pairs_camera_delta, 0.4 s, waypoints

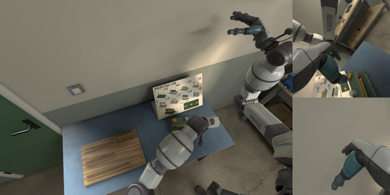R 426 -361 723, -91 -33 25, 41 -80 45, 119, tips 21 -14 152, 30 130 154, 6 130 155. L 381 162 956, 3 14 99, -97 23 0, 45, tips 21 -13 153, 22 -103 155, 9 -55 93. Base. Camera 1156, -3 -55 -83

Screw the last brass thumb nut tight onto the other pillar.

done
